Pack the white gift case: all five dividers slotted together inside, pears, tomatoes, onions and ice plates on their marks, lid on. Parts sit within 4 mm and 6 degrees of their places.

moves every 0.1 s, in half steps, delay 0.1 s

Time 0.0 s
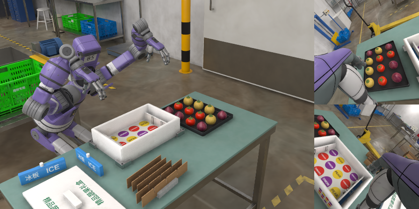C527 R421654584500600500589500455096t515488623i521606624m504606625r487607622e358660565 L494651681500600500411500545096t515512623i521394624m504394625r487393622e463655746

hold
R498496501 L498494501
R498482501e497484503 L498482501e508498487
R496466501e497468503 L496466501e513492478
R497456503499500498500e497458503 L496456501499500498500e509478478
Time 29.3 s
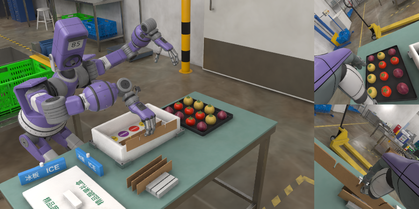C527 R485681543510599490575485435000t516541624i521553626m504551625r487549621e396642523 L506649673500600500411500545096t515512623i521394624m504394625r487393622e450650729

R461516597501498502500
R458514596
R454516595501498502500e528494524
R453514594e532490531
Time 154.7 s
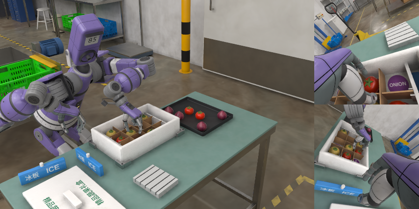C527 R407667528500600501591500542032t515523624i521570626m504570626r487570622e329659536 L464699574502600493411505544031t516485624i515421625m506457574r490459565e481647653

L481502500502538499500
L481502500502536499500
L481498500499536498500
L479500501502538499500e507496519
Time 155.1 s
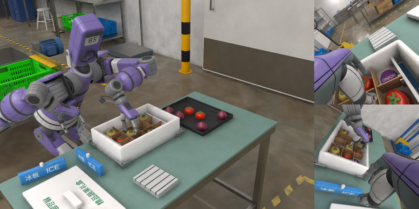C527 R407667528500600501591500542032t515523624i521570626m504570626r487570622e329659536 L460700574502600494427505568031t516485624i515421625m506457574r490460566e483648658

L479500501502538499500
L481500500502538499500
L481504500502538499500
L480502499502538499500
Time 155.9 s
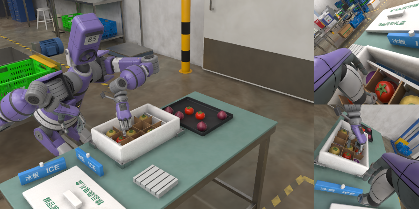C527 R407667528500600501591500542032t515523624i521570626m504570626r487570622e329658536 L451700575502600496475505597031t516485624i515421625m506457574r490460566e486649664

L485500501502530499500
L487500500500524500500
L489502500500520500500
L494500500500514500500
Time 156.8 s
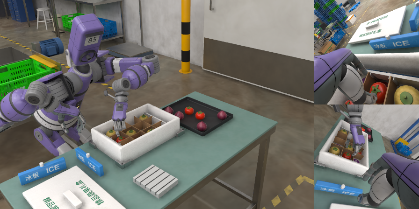C527 R407667528500600501591500542032t515523624i521570626m504570626r487570622e329658536 L447700575502600496504504600031t516485624i515421625m506457574r490460566e486649666

L498532501t500493500i501507499m500500499r500500498
L498538501t500498500i500502500m500500501r499500500
L500536500t500501500i500498500r500500501
L503532501502500499500r500500501
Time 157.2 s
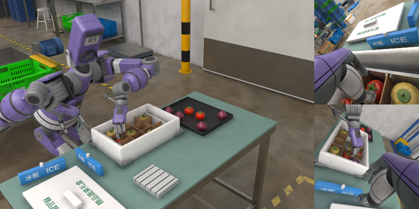C527 R407667528500600501591500542032t515523624i521570626m504570626r487570622e329658536 L447704575502600497505503600025t515481624i516426625m506457573r490460565e486653665

L503526503e499506498
hold
L501504502
Lt499502500
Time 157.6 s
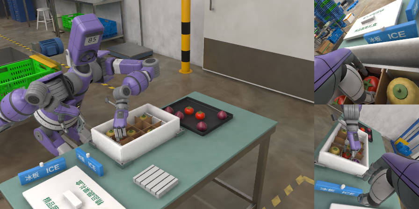C527 R407667528500600501591500542032t515523624i521570626m504570626r487570622e329658536 L447710575502600498505502600028t516482624i515423625m506457575r490460566e486654665

hold
Li499499500
Lt499497500i499502500
Lt500495500i500504500
Lt500495500i500505500
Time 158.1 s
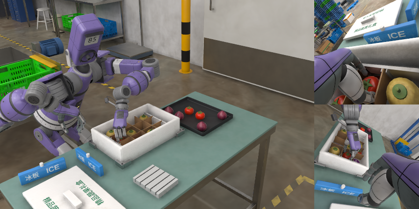C527 R407667528500600501591500542032t515523624i521570626m504570626r487570622e329658536 L447710575502600498505502600027t515482624i515424625m506457575r490460566e486654665

L502502499t499501500i500505500
Lt499502500i500505500
Li500505500
Li500505500
Li500505500
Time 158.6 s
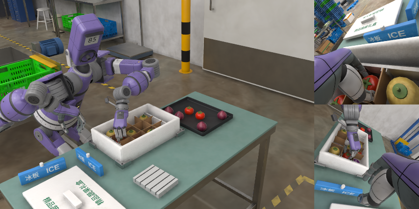C527 R407667528500600501591500542032t515523624i521570626m504570626r487570622e329658536 L447710575502600498505502600021t515480624i515431625m506457575r490460566e486655665

Lt500496499i501503499m500500499
Lt500491498i501506498m500500497r500500497
Lt500491499
Lt500495500i500503500m500500497r500500497
Lt500496500m500500497r500500497
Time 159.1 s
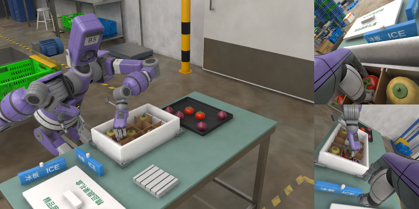C527 R407667528500600501591500542032t515523624i521570626m504570626r487570622e329658536 L447711575502600498505502600018t515478624i515433625m507457572r490460564e486655665

L497500499m500500497r500499498
L495500498i500504499m500499498r500499498
L494502496
L495502498
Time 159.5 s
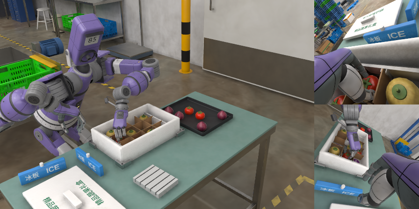C527 R407667528500600501591500542032t515523624i521570626m504570626r487570622e329658536 L447710575502600498505502600019t515478624i515433625m507456568r490459560e486655665

L497500499
hold
hold
Lt500497499i500502499
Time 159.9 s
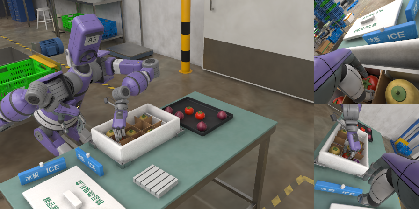C527 R407667528500600501591500542032t515523624i521570626m504570626r487570622e329658536 L446710575502600498505502600019t515478624i515433625m507456568r490459560e486655664

Lt500499500i500501500
L500498500t500501500i500499500
Lt500501500i500499500
L500494500t500502500i500498500
L500486500t500503500i500497500
L500474500t500506500i500492500m500500502r500500502
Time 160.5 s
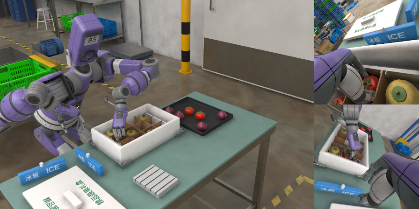C527 R407667528500600501591500542032t515523624i521570626m504570626r487570622e329658536 L446709575502600498505502600022t515480624i515431625m507456568r490459560e486654664

L503460501t500504500m500501503r500501504
L510440509501498502500t500502500i500495500m500501504r500501504
L519422518501496502500m500500504r500501503
Re500502500 L538420533499494503500r500500502e507454549
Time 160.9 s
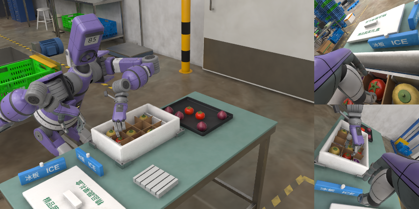C527 R407667528500600501591500542032t515523624i521570626m504570626r487570622e329658536 L447699576501600498504502600029t515484624i515423625m507457572r490460564e486650666

L556432548499490503500
L571456561499488503500
L578482568501488502500
L584498574501486502500
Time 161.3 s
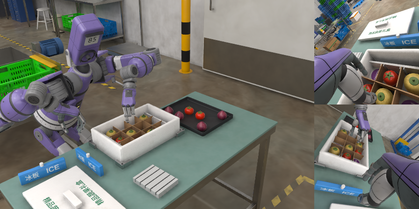C527 R407667528500600501591500542032t515523624i521570626m504570626r487570622e329659536 L460687587500600496496504600030t515484624i515423625m507456574r490460566e488643680

L582508573501486502500e500516589
L582512573501486504500e496516589
L581512571501486504500e491516586
L583512572501486502500e486516579
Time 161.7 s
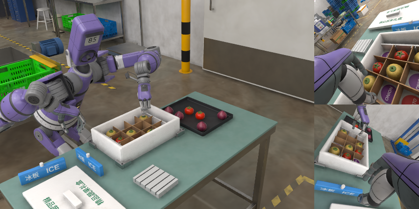C527 R407667528500600501591499542032t515523624i521570626m504570626r487570622e329659536 L478688603498600497486503599030t515484624i515423625m507456574r490460566e489647700

L582512573501486502500e483520576
L582512573499486503500e480520569
L581510571499486504500e478514563
L583510572501486504500
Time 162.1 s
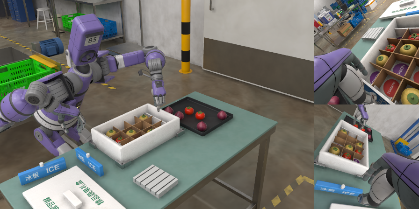C527 R407667528500600501591500542032t515523624i521570626m504570626r487570622e329659536 L493690617497600496477504597030t515484624i515423625m507456574r490460566e485651717

L581512571501486502500
L583512572501484502500
L582510573501486502500
L582510573501486502500
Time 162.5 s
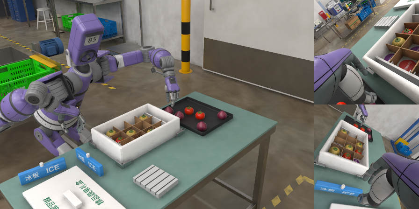C527 R407667528500600501591500542032t515523624i521570626m504570626r487570622e329658536 L513693634495600495465503594030t515484624i515423625m507456574r490460566e480654727

L582512573501486502500e490502519
L578512569501486502500e492500513
L575512566499486503500e495504508
L562522554501488502500
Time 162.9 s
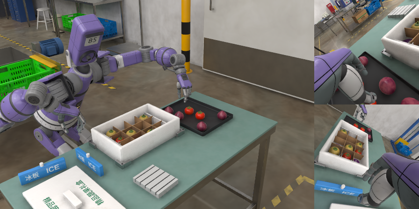C527 R407667528500600501591500542032t515523624i521570626m504570626r487570622e329659535 L528695648493600494457502590030t515484624i515423625m507456574r490460566e478656731

L546534539500492500500
L525540521
L510534509
L501520502
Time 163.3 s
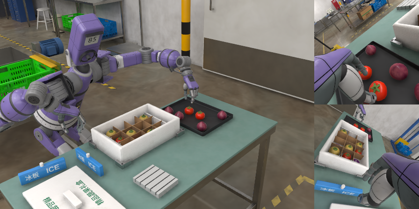C527 R407667528500600501591500542032t515523624i521570626m504570626r487570622e329658536 L539702657492599493451502587030t515484624i515423625m507456574r490460566e478658732

hold
hold
hold
L501516496t500504500i500495500
L501534491503498501500
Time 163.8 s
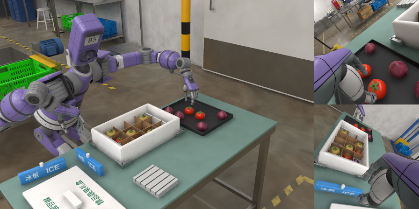C527 R407667528500600501591500542032t515523624i521570626m504570626r487570622e329658536 L539704658493600494451502587030t515484624i515423625m507456574r490460566e477659732

L501544491
L501548496
L500540500
L500528500
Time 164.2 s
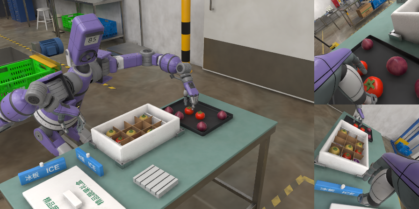C527 R407667528500600501591500542032t515523624i521570626m504570626r487570622e329658536 L539712656492600495450501587036t515488624i515418625m507456574r490460566e478662731

L500512500
R500500500
hold
L500500500
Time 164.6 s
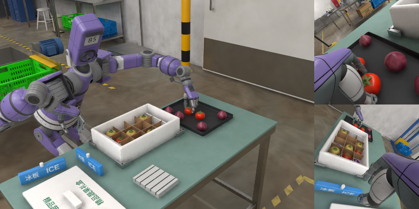C527 R407667528500600501591500542032t515523624i521570626m504570626r487570622e329658536 L539716656492600495450501587036t515488624i515418625m507456574r490460566e478663730

Lt500496500i500503500
Lt500494500i500505500
Li500505500
Lt500496500i500505500
Lt500496500i500505500
Lt500499500i500501500
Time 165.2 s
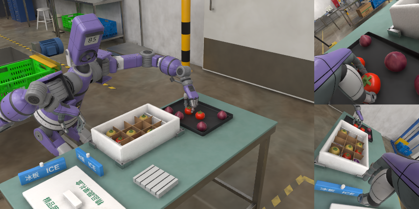C527 R407667528500600501591500542032t515523624i521570626m504570626r487570622e329658536 L539716656492600495450501587028t515483625i515424625m507456574r490460566e478663730

Lt501495499i501505499m500500499r500500499
Lt501490498i501509498m500500497r500500497
Lt501489498i501511498
Lt501488498i501511498m500500497r500500497
Lm500500497r500500497
Li501511498m500500497
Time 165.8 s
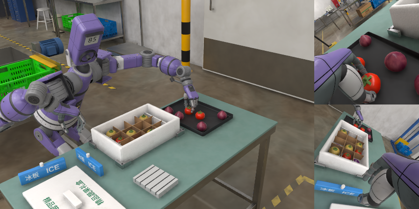C527 R407667528500600501591500542032t515523624i521570626m504570626r487570622e329658536 L539716656492600495450501587025t515481624i515426625m507456571r490460562e478663730

Lm500500497r500499497
L500492500
L500484500m500500497r500499497
L499474498
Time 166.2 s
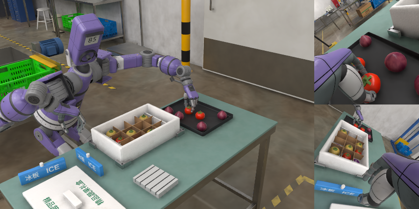C527 R407667528500600501591500542032t515523624i521570626m504570626r487570622e329658536 L539715656492600495450501587025t515480624i515426625m507456567r490459559e478663730

L497462499t500489499m500500497r500499498
L492442496500502500500e498474505
L484426491500504500500
L465420481500508500500m500499499r500499499
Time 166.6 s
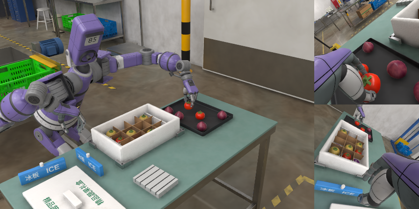C527 R407667528500600501591500542032t515523624i521570626m504570626r487570622e329659536 L538705655492600495451501587024t515480625i515426625m507456564r490458556e478660731

L447422472500510500500
L431438463500514500500
L422458456500516500500
L411476449500518500500e500484500
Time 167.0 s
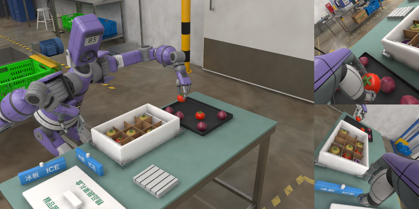C527 R407667528500600501591500542032t515523624i521570626m504570626r487570622e329659535 L528692650493600495457501590025t515480625i515426625m507455563r490457555e477655732

L410488450499518503500
L407494449499520503500
L410496450498518501500
L411496449500518500500
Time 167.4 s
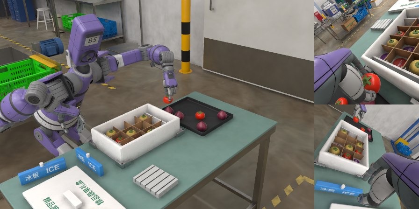C527 R407667528500600501591500542032t515523624i521570626m504570626r487570622e329659535 L506688638492600496472501596025t515480625i515426625m507455563r490457555e478653731

L410494450501520502500
L410496450499518503500e516486473
L410496450498518501500
L410494452500518500500
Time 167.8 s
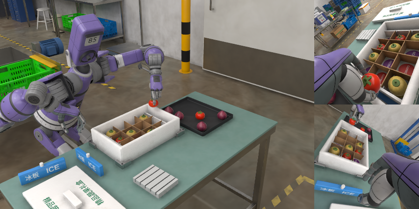C527 R407667528500600501591500542032t515523624i521570626m504570626r487570622e329659535 L486687627491600497485502599025t515480625i515426625m507455563r490457555e481651726

L412498451500518500500
L415506452498518501500
L420518456499516503500
L442536470501512502500e514502461
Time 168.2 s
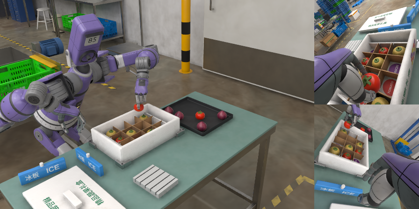C527 R407667528500600501591500542032t515523624i521570626m504570626r487570622e329659535 L467687616491600498499502600025t515480625i515426625m507455563r490457555e485649716

L468548482500508500500
L487544492
L495534498
L498520501
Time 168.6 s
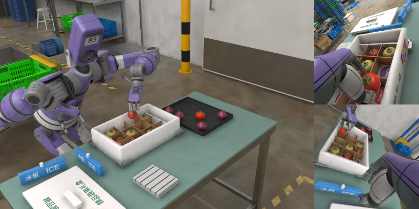C527 R407667528500600501591500542032t515523624i521570626m504570626r487570622e329659536 L461697613491600499503501600025t515480625i515426625m507455563r490457555e487651709

hold
hold
L501514497498500501500
L503528497
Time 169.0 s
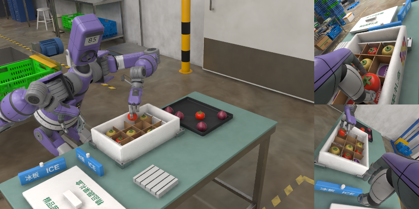C527 R407667528500600501591500542032t515523624i521570626m504570626r487570622e329659536 L460698613491600498503502600025t515480625i515426625m507455563r490457555e487653709

L504540499
L500544500
L500538500
L500532500
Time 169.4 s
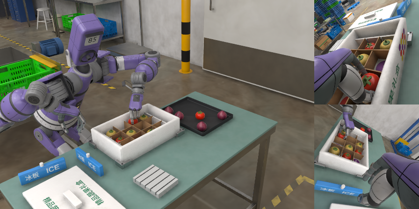C527 R407667528500600501591500542032t515523624i521570626m504570626r487570622e329659536 L461707612490600498503502600025t515480625i515426625m507455563r490457555e488657709

L500526500
L500520500
L498510501
hold
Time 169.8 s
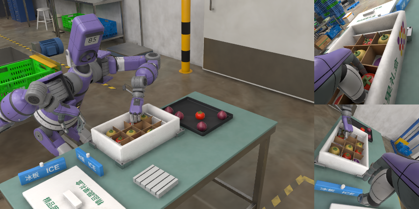C527 R407667528500600501591500542032t515523624i521570626m504570626r487570622e329659536 L461712612490600498504502600025t514480625i515426625m507455563r490457555e488661709

hold
Lt501495499i501505500
Lt501500500i501500500
Lt500501500i500499500
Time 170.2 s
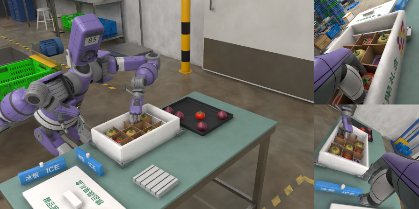C527 R407667528500600501591500542032t515523624i521570626m504570626r487570622e329659536 L461712612490600498504502600025t514480625i515425625m507455563r490457555e488661709

L501498502t500502500i500499500
L501492502t500502500i499498500
L500484500t500503500i499497500e500484500
L498472501t501504500i500497500
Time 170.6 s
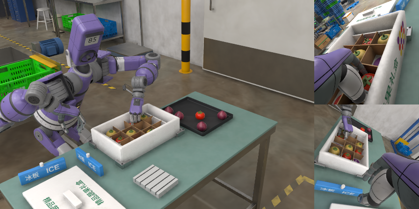C527 R407667528500600501591500542032t515523624i521570626m504570626r487570622e329659535 L461711612490599499504502600027t513482625i515424625m507455563r490457555e488661709

L500460500i500496500
L501442497500502500500t500503500i500498500m500500502r500501502
L504428492500508500500t500501500i500501500m500501505r500502504
L505446483499520498500t501500500m500502507r500501505
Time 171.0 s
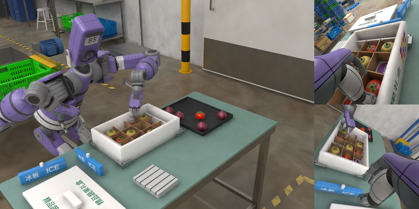C527 R407667528500600501591500542032t515523624i521570626m504570626r487570622e329659535 L461701612490600498505502600033t514486625i515421625m507455564r490457557e488655709

L509474471499530496500i500501500m500501507r500501505
L511494466497536497500m500500505r500501505
L511498466497538499500m500500504r500501505
L510500469499536498500t500499500e506508453
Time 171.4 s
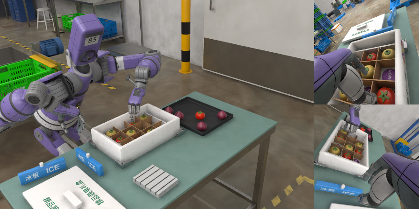C527 R407667528500600501591500542032t515523624i521570626m504570626r487570622e329659535 L463696606492600499527504596031t515486625i515422625m507457572r490459563e489654703

L509502467499536496500e505504449
L510502469499536496500
L510502469497536497500
L510502469497536497500
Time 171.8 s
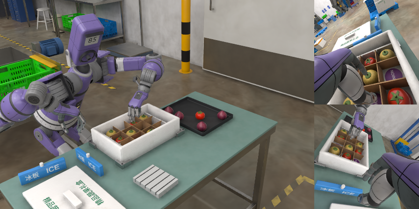C527 R407667528500600501591500542032t515523624i521570626m504570626r487570622e329659536 L465696599494600500552504585031t515485625i515422625m507457574r490459566e490656693

L509500467499536496500
L509502467499536496500
L509500467497536497500
L510500469497536497500
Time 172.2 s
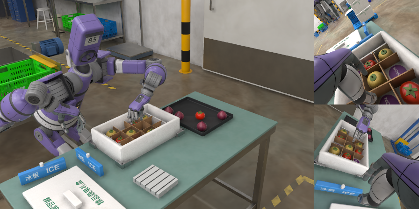C527 R407667528500600501591500542032t515523624i521570626m504570626r487570622e329659535 L467696592496600499573504568031t515485625i515422625m507457574r490459566e490659680

L512502468499538496500
L510502469499536496500e484492438
L509500467499536496500
L510500469499536496500
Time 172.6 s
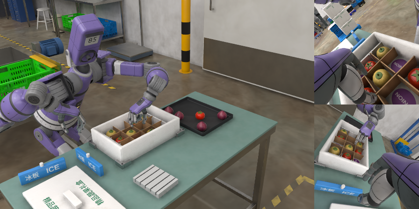C527 R407667528500600500591500542032t515523624i521570626m504570626r487570622e329659535 L470696585497600499589503545031t515485625i515422625m507457574r490459566e487659667

L510500469497536497500
L510500469497534497500
L508502469499534496500
L508502474499530496500e461480440
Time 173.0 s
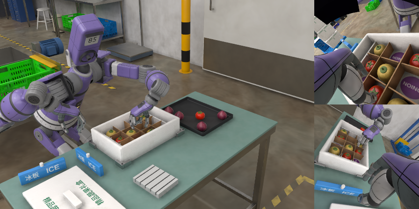C527 R407667528500600500591500542032t515523624i521570626m504570626r487570622e329659535 L472696578498600497598502520031t515485625i515422625m507457574r490459566e481658652

L505504479499522496500e467478450
L504514488499512496500e481492471
L502524495499506498500e491506488
L502520499
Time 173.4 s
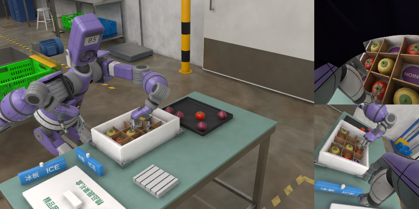C527 R407667528500600501591500542032t515523624i521570626m504570626r487570622e329659536 L473698574500600497600500505031t515485625i515422625m507457574r490459566e474655642

hold
hold
hold
Lt500499500i500501500
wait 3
L499514498
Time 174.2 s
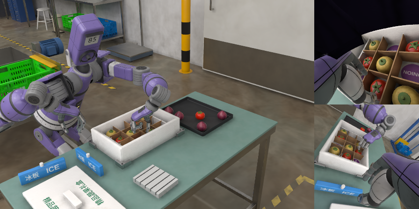C527 R407667528500600501591500542032t515523624i521570626m504570626r487570622e329659536 L473700574500600497600500505030t515484625i515423625m507457574r490459566e474656641

L497530497
L497538497
L499538498
L502532499
